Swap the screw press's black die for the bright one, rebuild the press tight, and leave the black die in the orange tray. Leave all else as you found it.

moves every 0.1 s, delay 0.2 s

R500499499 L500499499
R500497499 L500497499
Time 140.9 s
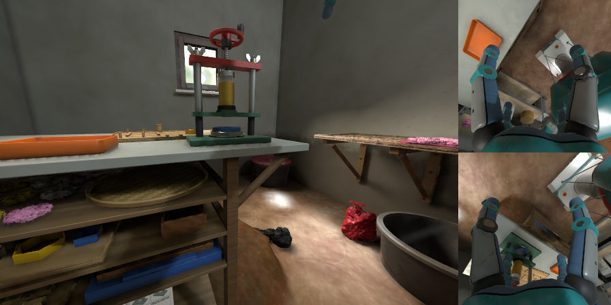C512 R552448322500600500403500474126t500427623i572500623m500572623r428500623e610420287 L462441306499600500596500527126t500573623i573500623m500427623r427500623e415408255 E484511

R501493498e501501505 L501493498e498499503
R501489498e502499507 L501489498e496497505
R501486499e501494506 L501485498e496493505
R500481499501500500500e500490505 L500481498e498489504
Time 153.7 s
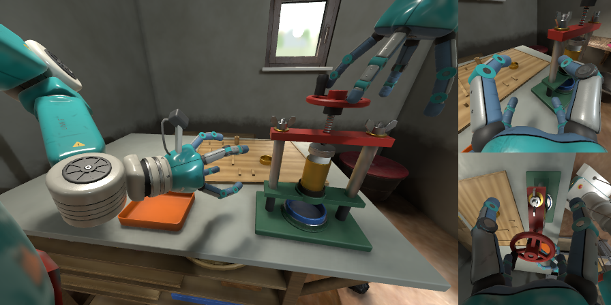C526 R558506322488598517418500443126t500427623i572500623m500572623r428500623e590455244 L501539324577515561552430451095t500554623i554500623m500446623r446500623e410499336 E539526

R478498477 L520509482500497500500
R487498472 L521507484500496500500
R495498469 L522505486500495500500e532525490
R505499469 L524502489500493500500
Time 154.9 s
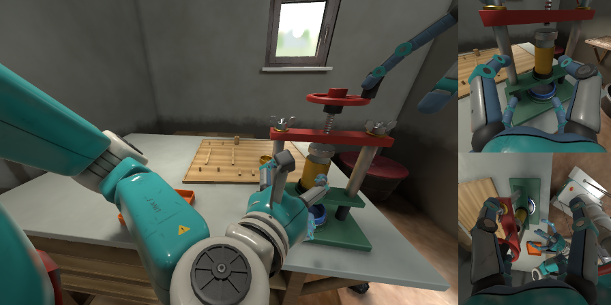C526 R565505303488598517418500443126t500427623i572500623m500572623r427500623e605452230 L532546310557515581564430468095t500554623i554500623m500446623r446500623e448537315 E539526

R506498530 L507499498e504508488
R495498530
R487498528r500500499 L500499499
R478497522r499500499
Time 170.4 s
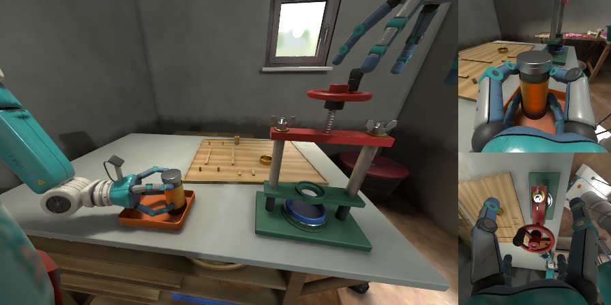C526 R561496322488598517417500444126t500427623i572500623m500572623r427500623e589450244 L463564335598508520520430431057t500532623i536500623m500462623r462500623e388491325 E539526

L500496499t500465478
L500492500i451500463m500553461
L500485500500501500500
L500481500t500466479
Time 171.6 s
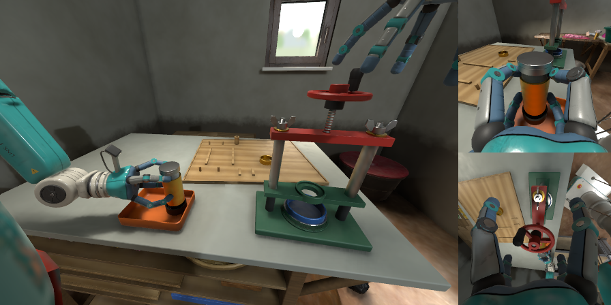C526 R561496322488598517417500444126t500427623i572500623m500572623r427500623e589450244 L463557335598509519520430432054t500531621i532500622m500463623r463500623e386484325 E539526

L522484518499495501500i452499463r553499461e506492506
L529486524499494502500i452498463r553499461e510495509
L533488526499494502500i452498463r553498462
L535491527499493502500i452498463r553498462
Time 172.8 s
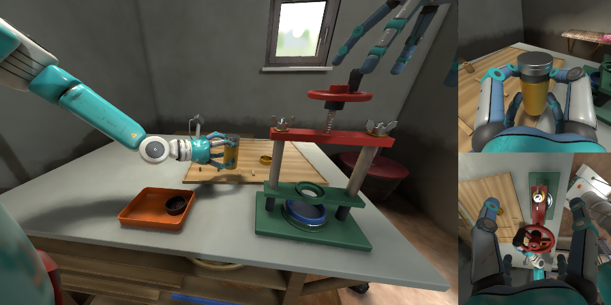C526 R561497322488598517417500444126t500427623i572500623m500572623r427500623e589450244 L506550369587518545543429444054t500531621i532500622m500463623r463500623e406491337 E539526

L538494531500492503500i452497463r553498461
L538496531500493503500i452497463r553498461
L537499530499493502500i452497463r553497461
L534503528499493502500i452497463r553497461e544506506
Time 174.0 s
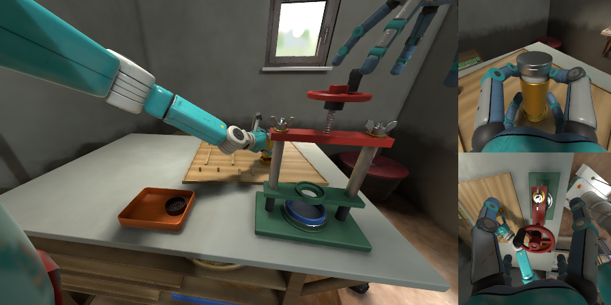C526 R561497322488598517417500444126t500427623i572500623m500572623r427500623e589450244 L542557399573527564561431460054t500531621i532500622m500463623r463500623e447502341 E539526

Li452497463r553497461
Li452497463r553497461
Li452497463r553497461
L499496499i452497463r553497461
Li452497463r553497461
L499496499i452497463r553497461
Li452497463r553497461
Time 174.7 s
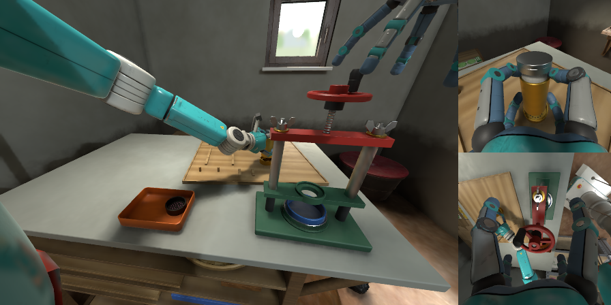C526 R561497322488598517417500444126t500427623i572500623m500572623r427500623e589450244 L542557399572527564561431460054t500531621i532500622m500463623r463500623e447502341 E539526

Li452497463r553497461
Li452497463r553497461
L499498498t500467482i452496463r553497461
L498499496499500500500i452496463r553497461
L498501495i452496463r553497461
L499502497i452496463r553496461
L500502498i452496463r553496461
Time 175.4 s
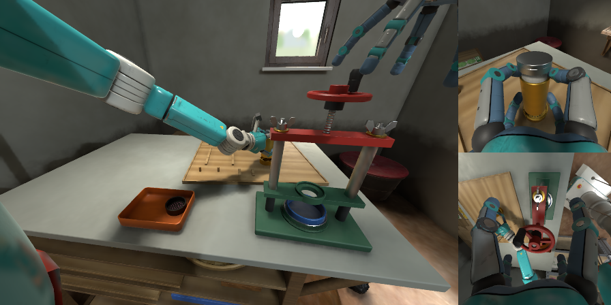C526 R561497322488598517417500444126t500427623i572500623m500572623r427500623e589450244 L541557398572527563561431460054t500531621i532500622m500463623r463500623e446502341 E539526

L501499500t500468482i452496463r553496461
L502498501i452496463r553496461
L502499502i452496463r552496461
L501500500502500499500i452496463r552496461
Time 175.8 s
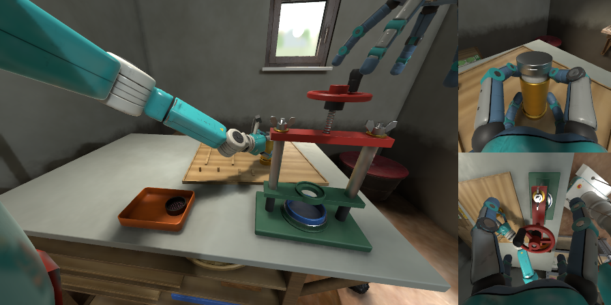C526 R561497322488598517417500444126t500427623i572500623m500572623r427500623e589450244 L542559398572527563561431460054t500531621i532500622m500463623r463500623e447504340 E539526

L497502497504500496500i452496463r552496461
L495503495506500493500i452496463r552496461
L494504494507500492500i452496463r552496461
L494504494507500492500i452496463r552496461
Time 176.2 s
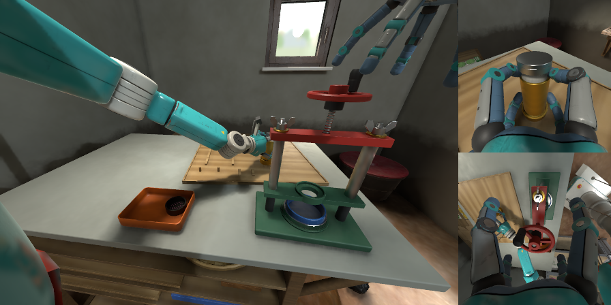C526 R561497322488598517417500444126t500427623i572500623m500572623r427500623e588450244 L541560398573522564558430458054t500531621i532500622m500463623r463500623e447509338 E539526

L495504495506500493500i452496463r552496461
L497502496504500495500t500468483i452496463r552496461
L498499497502500498500i452496463r552496461
Li452496463r552496461
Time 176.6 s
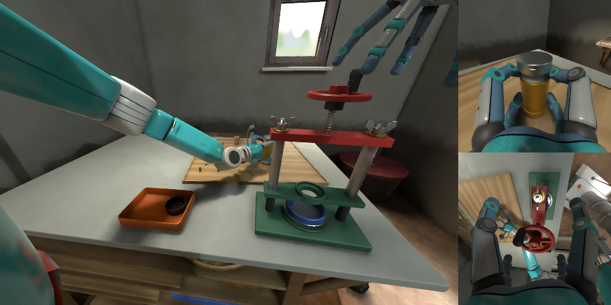C526 R561497322488598517417500444126t500427623i572500623m500572623r427500623e589450244 L540563396575508566550429451054t500531621i532500622m500463623r463500623e448515335 E539526

Li452496463m501552459r552496461
Li452496463m501552459r552496461
L499499499t500483494i470498487m501533486r533498487
Lt500501500i499500500m500501500r501500500
L499498499t500501500i501500500m500499500r499500500
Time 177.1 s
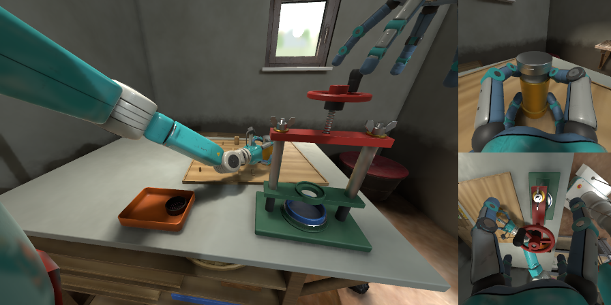C526 R561497322488598517417500444126t500427623i572500623m500572623r427500623e589450244 L539563396575507566550429450054t500531622i532500622m500463623r463500623e448515334 E539526

Lt500502500i502500500m500497500r497500500
Lt500502500i502500500m500497500r497500500
Lt500508500i509500500m500493500r493500500
Lt500517501i517500500m500486500r487500500
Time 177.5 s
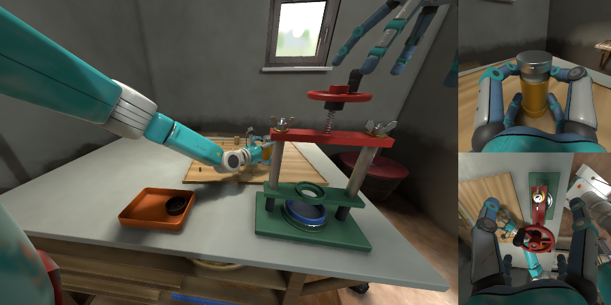C526 R561497322488598517417500444126t500427623i572500623m500572623r427500623e589450244 L539563396575507566550429451060t500534622i535500622m500460623r460500623e448515335 E539526

Lt500518501i518500500m500491500r491500500
Lt500513500i510500500m500496500r496500500
Lt500502500i502500500
Lt500497500i498500500
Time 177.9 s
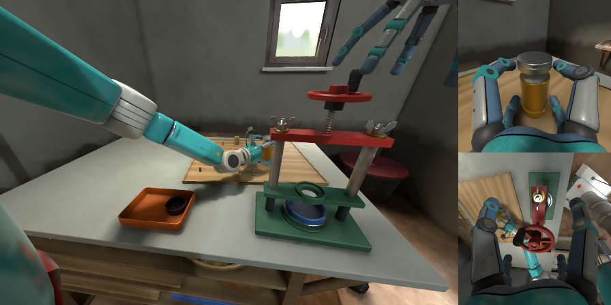C526 R561497322488598517417500444126t500427623i572500623m500572623r427500623e589450244 L539563396575507566550429451088t500551623i551500623m500450623r450500623e448515335 E539526

L500500499
L500503499500500501500
L499506499499500502500
L499507499497500503500
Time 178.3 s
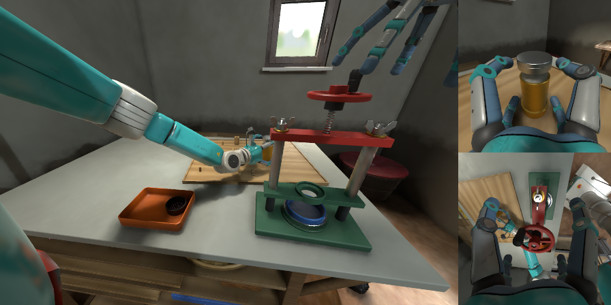C526 R561497322488598517417500444126t500427623i572500623m500572623r427500623e589450244 L539563396575507566550429451086t500550623i550500623m500450623r450500623e448515334 E539526

L500508499497500503500
L500505499498500502500
L500502499
hold
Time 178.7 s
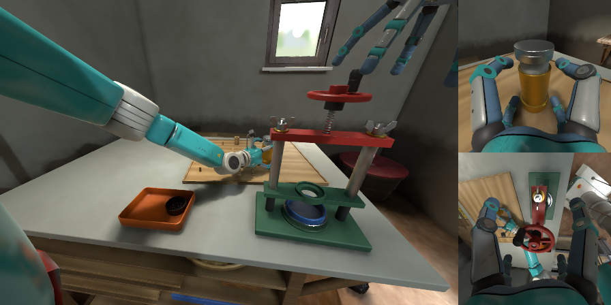C526 R561497322488598517417500444126t500427623i572500623m500572623r427500623e589450244 L539567396575512565553429453086t500550623i550500623m500450623r450500623e449516334 E539526

hold
hold
L500499500t500498500i494500500m500505500r505500500
L500501500t500488499i480500498m500519498r519500498
Lt500494500i493500500m500506500r506500500
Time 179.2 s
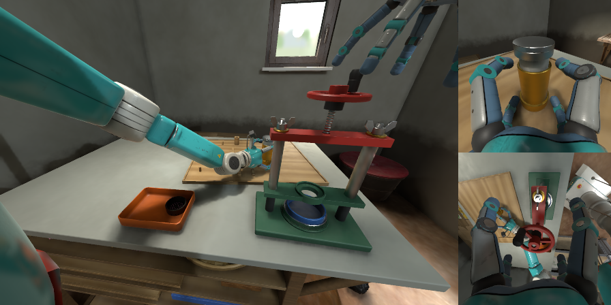C526 R561497322488598517417500444126t500427623i572500623m500572623r427500623e589450244 L539568396575513565553429453085t500549623i549500623m500451623r451500623e449516334 E539526

Lt500489500i495500500m500499500r501500500
Lt500489499i483500497m500519497r520500497
Lt500473491i460500483m500544483r543500483
Lt500461480i447500464m500558463r556500464
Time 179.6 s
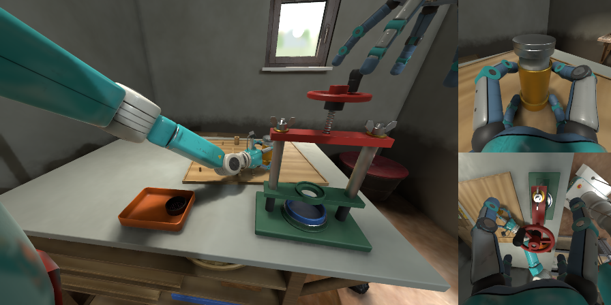C526 R561497322488598517417500444126t500427623i572500623m500572623r427500623e589450244 L540568396575513565553429453072t500541623i540500623m500455623r456500623e450516333 E539526

L500498500t500461479i448500463m500557462r556500462
L500496500t500463481i449500465
L500494500500500501500m500556463r556500463
L500491500
L500489500i449499465r556499462
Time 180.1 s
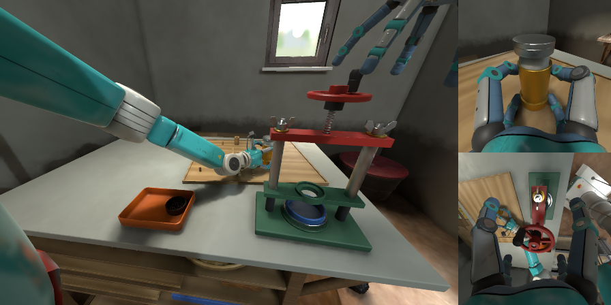C526 R561497322488598517417500444126t500427623i572500623m500572623r427500623e589450244 L540568396575513565553429453066t500537622i536500622m500457623r458500623e449516334 E539526

hold
hold
L499495499t500464482i449499465r556499463
Li449499465r556499462
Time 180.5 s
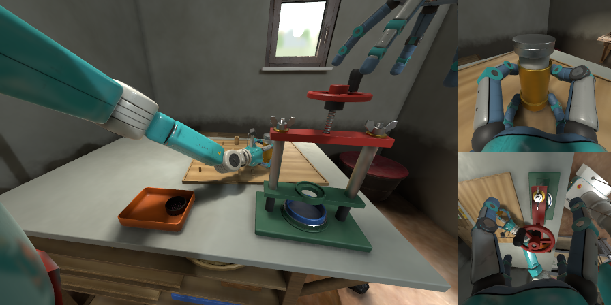C526 R561497322488598517417500444126t500427623i572500623m500572623r427500623e589450244 L540566396574514565554430454066t500537622i536500622m500457623r458500623e448515334 E539526

Li449498465r556499462
Li449498465r556498462
L499496498501500499500i449498465r556498462
L497491495501499499500i449498465m499556463r556498462
L493487490500498499500i449498465m499556463r555498462
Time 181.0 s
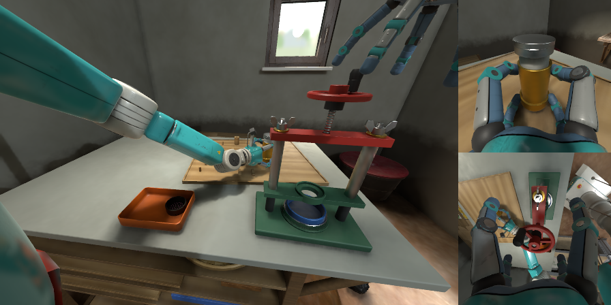C526 R561497322488598517417500444126t500427623i572500623m500572623r427500623e588450243 L539566396574514565554430453066t500537622i536500622m500457623r458500623e448514335 E539526

L489488480500496499500i449498465m499556463r555498462
L485492470501493499500i449498465m499556463r555498462
L482495462501492500500i449497465m499556463r555497462
L480495458500491500500i449497465m499556463r555497462
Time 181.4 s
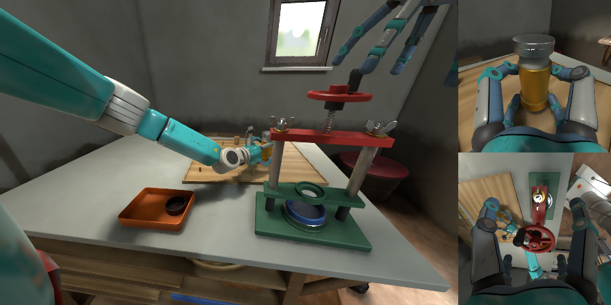C526 R561497322488598517417500444126t500427623i572500623m500572623r427500623e589450243 L536562390571513569555429456066t500537622i536500622m500457623r458500623e440514335 E539526

L479494456500492500500i449497465m499556463r555497462e483505496
L479493456500493500500i449497465m499556463r555497462e485506496
L480494456500493499500i449497465m499556463r555497462e487509493
L480494456501494499500i449497465m499556463r555497462
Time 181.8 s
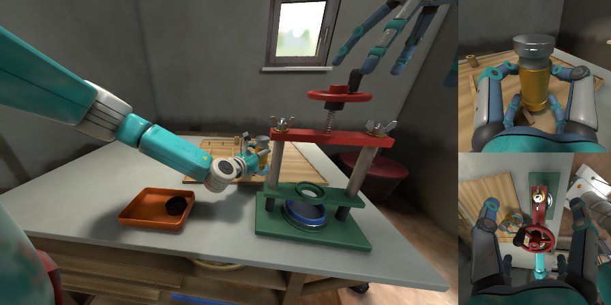C526 R561497322488598517417500444126t500427623i572500623m500572623r427500623e589450244 L527561372562513577561429463066t500537622i536500622m500457623r458500623e431516334 E539526

L480494455501494499500t500465483i449497465m499556463r555497462
L481496453501494499500i449497465m499556463r555497462
L483497452501494499500i449497465m499556463r555497462
L484499452500494500500i449497465m499556463r555497462
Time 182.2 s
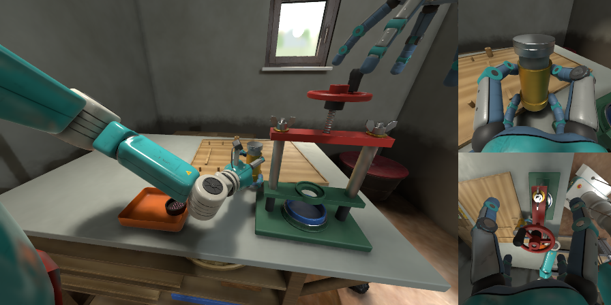C526 R561497322488598517417500444126t500427623i572500623m500572623r427500623e589450244 L517560354554513583564429470066t500537622i536500622m500457623r458500623e426522329 E539526

L487499452500494500500i449497465m499556463r555497462
L490499451501494499500i449496465m499556463r555497462
L497497450501495499500i449496465m499556463r555496462e507532466
L505495452500496499500i450496465m499556463r555496462e504536456
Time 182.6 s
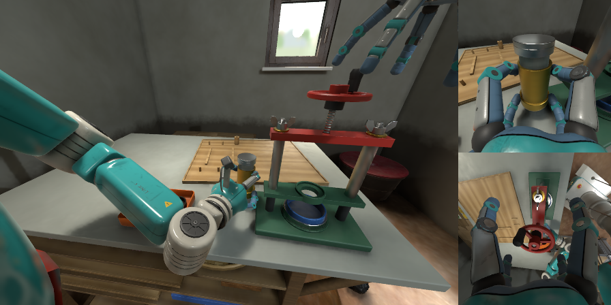C526 R561497322488598517417500444126t500427623i572500623m500572623r427500623e589450244 L510560334545513588567429476066t500537622i536500622m500457623r458500623e427532320 E539526

L516489459i450496466m499556463r555496463e508532455
L525483467501501499500t500465484i450496466m499556463r555496462e518520468
L533479477501505500500i450496466m499556463r555496462
L537477486500507500500t500466484i450496466m499556463r555496462
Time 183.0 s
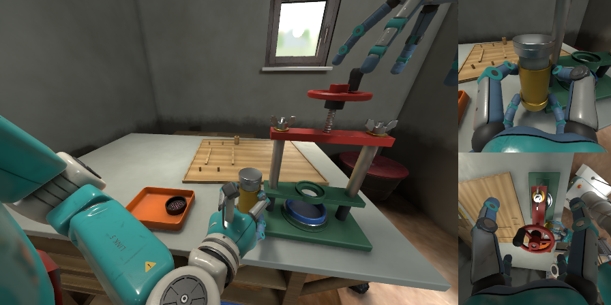C526 R561496322488598517417500444126t500427623i572500623m500572623r427500623e589450244 L514558315541513590567429480066t500537622i536500622m500457623r458500623e432545303 E539526

L537476492500507500500i450496466m499556463r556496462
L535476494500507499500i450496466m499556462r556496462
L528480496500506499500i450496466m499556462r555496462
L519485498501505500500i450496466m499556462r555496462
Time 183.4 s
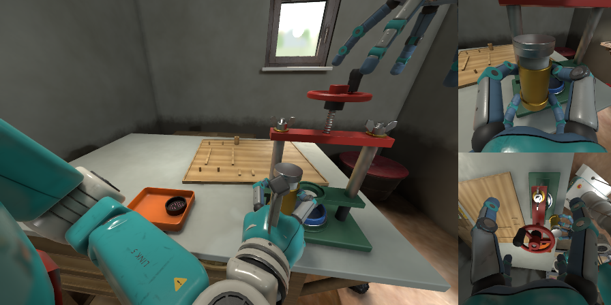C526 R561497322488598517417500444126t500427623i572500623m500572623r427500623e589450244 L530549309549513586565429473066t500537622i536500622m500457623r458500623e444545303 E539526

L509491499i450496466m499556463r555496462
Li450495466m499556463r555496462
Lt500466485i450495466m499556463r555496462
Li450495466m499556463r555496462
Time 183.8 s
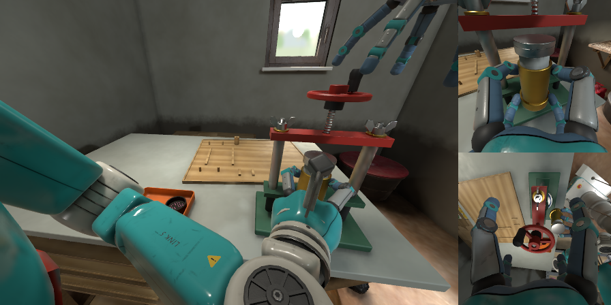C526 R561497322488598517417500444126t500427623i572500623m500572623r427500623e588450244 L537544308554513583564429469066t500537622i536500622m500457623r458500623e448544304 E539526

Li450495466m498556463r555495462
Li450495466m498556463r555495462
L499498499t500467485i450495466m498556463r555495462
L499499499i450495466m498556463r555495462
Li450495466m498556462r555495462
Li450495466m498556462r555495462
Li450495467m498556463r555495462
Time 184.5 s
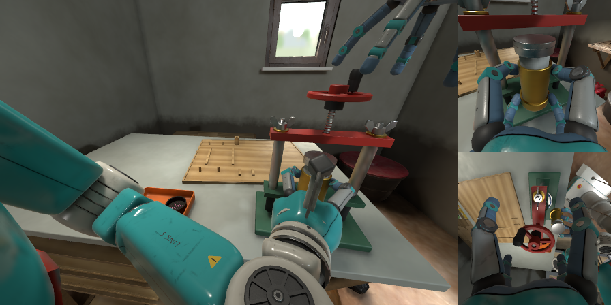C526 R561497322488598517417500444126t500427623i572500623m500572623r427500623e589450244 L537545308554513583564429469066t500537622i536500622m500457623r458500623e448544304 E539526

Li450495467m498556463r555495462
L502497503t500467486i450495467m498556463r555495462
L506498509501500499500i450495467m498556463r555495462
L509498515501500498500i450494467m498556462r555495462
L511498518501500499500i450494467m498556462r555495462
L511497518i450494467m498556462r555495462
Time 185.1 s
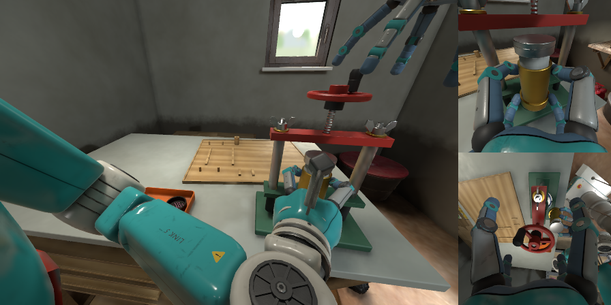C526 R561497322488598517417500444126t500427623i572500623m500572623r427500623e589450244 L539545311554512583563429469066t500537622i536500622m500458623r458500623e449543305 E539526

L510497516t500468486i450494467m498556462r555495462
L509497514499500501500i450494467m498556462r555495462
L509496513496500502500i450494467m498556462r555494462
L507496512494500503500i450494467m498556462r555494462
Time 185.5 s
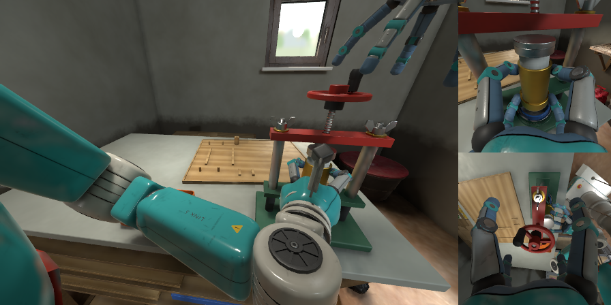C526 R561497322488598517417500444126t500427623i572500623m500572623r427500623e588450244 L543545318554511583563429469066t500537622i536500622m500458623r458500623e450541308 E539526

L506497509494500504500i450494467m498556462r555494462
L504498505495500503500i450494467m498556462r555494462
L502498503i450494467m498556462r555494461
L501498502t500468487i451494467m498556462r555494462
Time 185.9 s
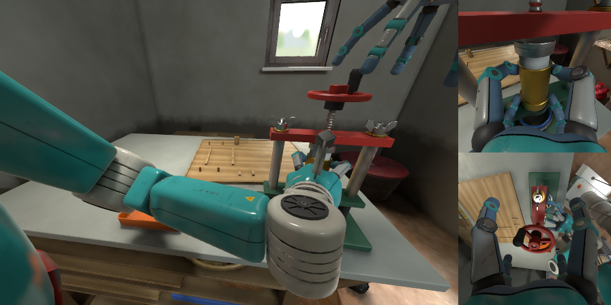C526 R561497322488598517417500444126t500427623i572500623m500572623r427500623e588450244 L547545324553521582567430475066t500537622i536500622m500458623r458500623e453539310 E539526

L500499501i451494467m498556463r555494462
L500500500502500499500i451493467m498556462r555494461
L499501498504500498500i451493467m498556462r555494461
L498502497506500497500i451493468m498556463r555494462
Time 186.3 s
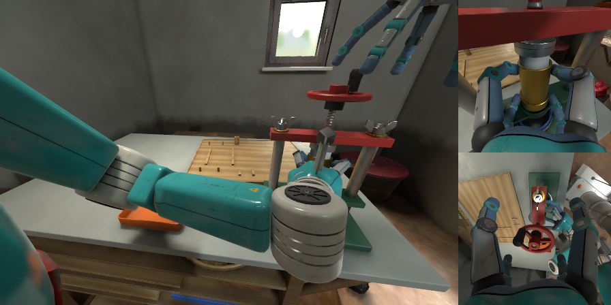C526 R561497322488598517417500444126t500427623i572500623m500572623r427500623e589450244 L548546325553522582567430476066t500537622i536500622m500458623r458500623e453539310 E539526

L497502496508500495500t500469487i451493467m498556462r555494461
L497501496506500496500i451493467m498556462r555494461
L498500497503500498500i451493467m498556462r555494461
Li451493467m498556462r555494461
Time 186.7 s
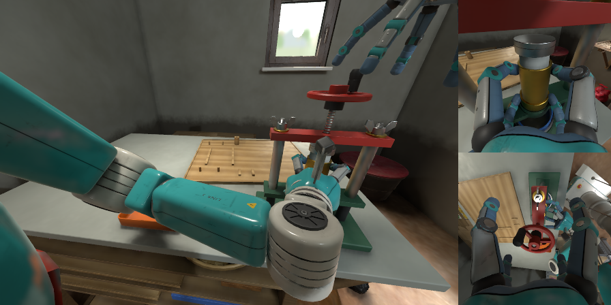C526 R561497322488598517417500444126t500427623i572500623m500572623r427500623e589450244 L547547324554512583563429469066t500537622i536500622m500458623r458500623e452540309 E539526

L499499499i451493467m498556462r555494461
Li451493467m498556462r555494461
Li451493467m498556462r555493461
Li451493468m498556463r555493462
L499500499t500483496i470497489m498535488r536497487
Lt500501500i499500500m500501500r501500500
L499499499t500501500i501500500m500499500r498500500
Lt500502500i502500500m500497500r497500500
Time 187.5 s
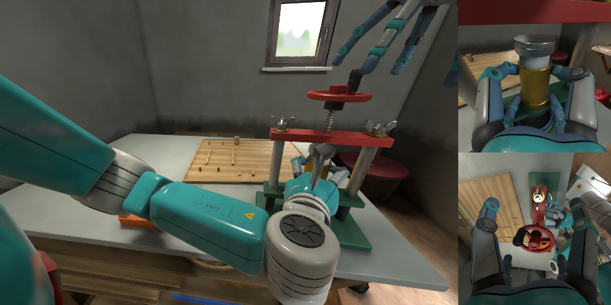C526 R561497322488598517417500444126t500427623i572500623m500572623r427500623e589450244 L547547324554510583563429468067t500538622i536500622m500457623r458500623e452540309 E539526

Lt500502500i502500500m500497500r497500500
L500498500t500508500i509500500m500493500r493500500
Lt500511500i513500500m500490500r490500500
Lm500494500r494500500
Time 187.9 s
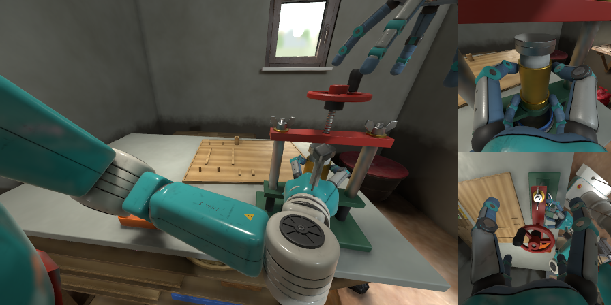C526 R561497322488598517417500444126t500427623i572500623m500572623r427500623e589450244 L547547324554511583563429469073t500541622i540500622m500454623r455500623e452540309 E539526

L499498498t500504501i505500501r499500500
L497498495i501500500
L493497490t500503500i503500500m500493499r498500499
L489496484m500493499r498500500
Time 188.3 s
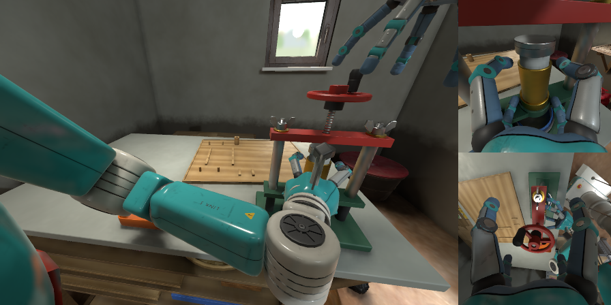C526 R561497322488598517417500444126t500427623i572500623m500572623r427500623e589450244 L547547323554511583563429468090t500552623i552500623m500449624r448500623e452540309 E539526

L486496479t500502500m500493499
L485497475m500501500r499500500
L485496476
L488497481
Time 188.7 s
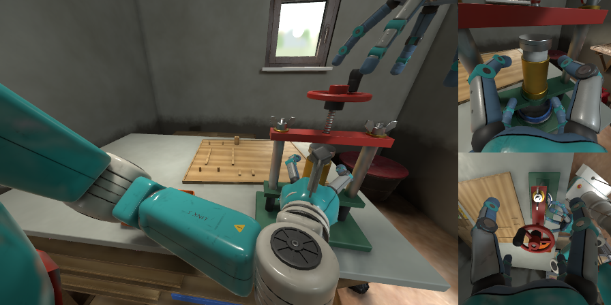C526 R561497322488598517417500444126t500427623i572500623m500572623r427500623e589450244 L542546316554511583563429468099t500554623i554500623m500442623r446500623e449543306 E539526

L492498488500500500500m500502500
hold
L499499498
hold
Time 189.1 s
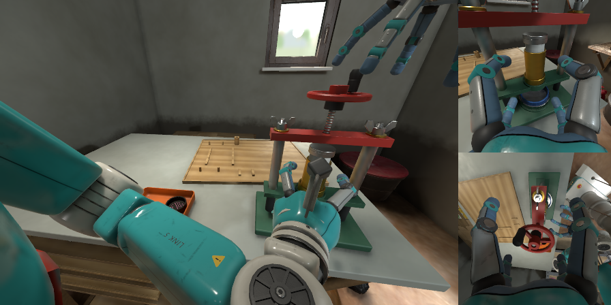C526 R561497322488598517417500444126t500427623i572500623m500572623r427500623e589450244 L538546309554511583563429469096t500554623i554500623m500445623r446500623e447544303 E539526

hold
R501506499 L492498499500503500500
R502513499 L484498499500506501500
R501515500 L476498499499508501500
R502512499 L472498498499509501500
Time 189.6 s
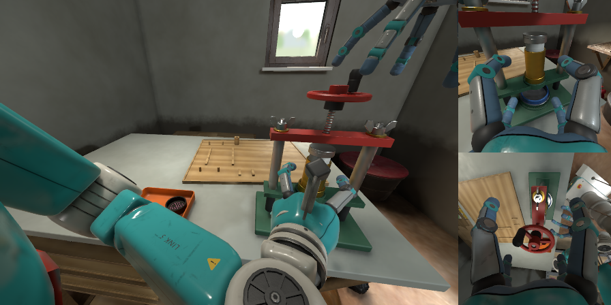C526 R561498322488598517418500443126t500427623i572500623m500572623r427500623e589450244 L536546309556511582562429467095t500554623i554500623m500445623r446500623e446544304 E539526

R510507492 L468498498499510501500e462486520
R518503484 L466497498499511501500
R518501476 L466497499499510501500
R513500471 L467498500500509501500
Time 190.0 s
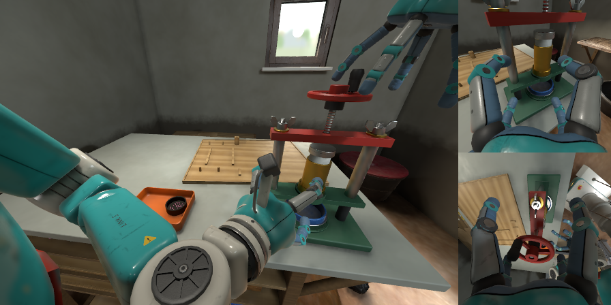C526 R565503320488598517417500443126t500427623i572500623m500572623r427500623e595453240 L523545308568513572558429459095t500554623i554500623m500445623r446500623e427537314 E539526

R503499469r501500501e522493477 L467498502500508501500
R493499469 L467498504500507500500
R483499473 L467499505500506500500
R477500479 L468499506500506500500
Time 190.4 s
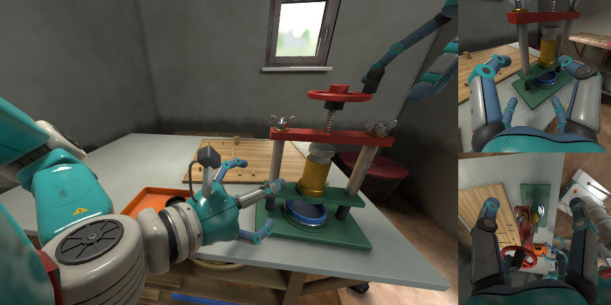C526 R569504309488598517417500444126t500427623i572500623m500572623r427500623e603452233 L510545308576515563553430453095t500554623i554500623m500445623r446500623e413529319 E539526

R472499487 L468499506500506500500
R469499496 L467499506500506499500
R469500506500500499500 L467498506500506499500
R472500515 L467498506500506500500e477459502
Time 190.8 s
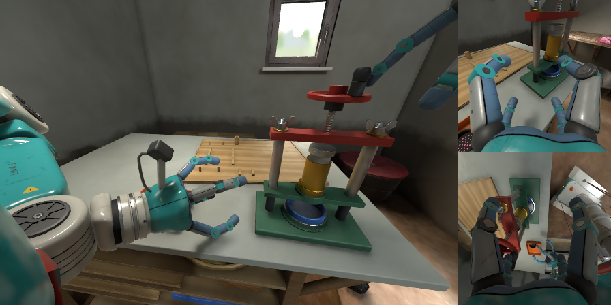C526 R560504300488598517417500444126t500427623i572500623m500572623r428500623e605450230 L496545311582515556549430448095t500554623i554500623m500445623r446500623e397514322 E539526

R479499523500500500500 L471499505500505500500
R487499528r499500499 L477499504501504500500
R496499530e479502516 L484499503501503500500
R505499529r498500499 L491499502500502500500
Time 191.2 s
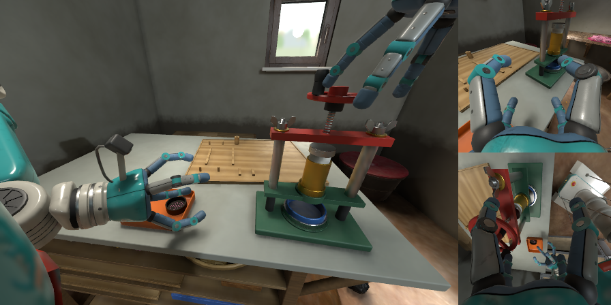C526 R548505308489598517417500444126t500427623i572500623m500572623r428500624e594451240 L481545314587515548543430443095t500554623i554500623m500445623r446500623e385494322 E539526

R515499526 L496499501
R523499520
R528499512
R530499503
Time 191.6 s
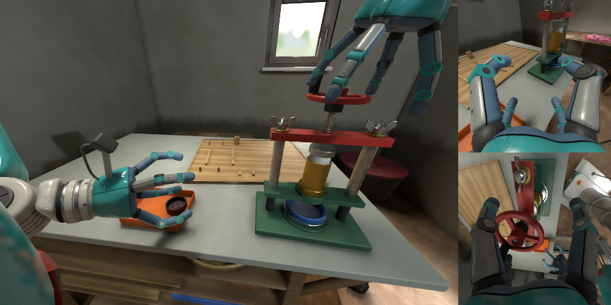C526 R552505320489598517417500444126t500427623i572500623m500572623r427500623e588453245 L478545314588515545542430442095t500554623i554500623m500445623r446500623e384491322 E539526

R530499493
R527499485
R521499477e525496480
R513500472e525494477
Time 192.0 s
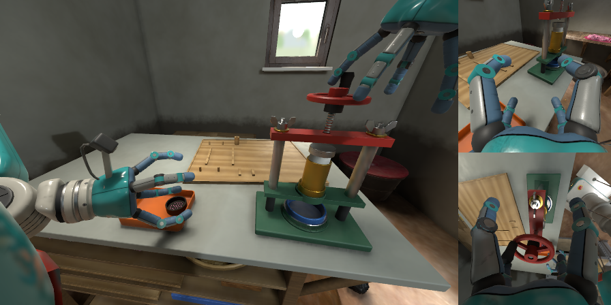C526 R564505320489598517417500444126t500427623i572500623m500572623r426500623e595455241 L478545314588515546542430442095t500554623i554500623m500445623r446500623e384491322 E539526

R503500469
R494499469r501500501
R485499473
R477499478
